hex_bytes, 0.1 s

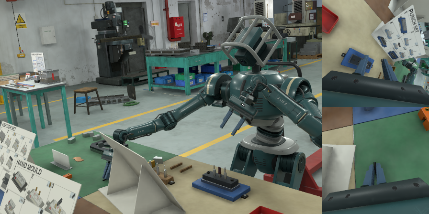R -321 687 1570, -39 82 -42, -73 0 68, 8. L 224 414 1303, -60 79 -11, -74 -50 46, 40. Base. Camera 703, -2 23 97, 100 9 0

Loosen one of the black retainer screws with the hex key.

800800800800800800FFF800800800800800800A2A800800800
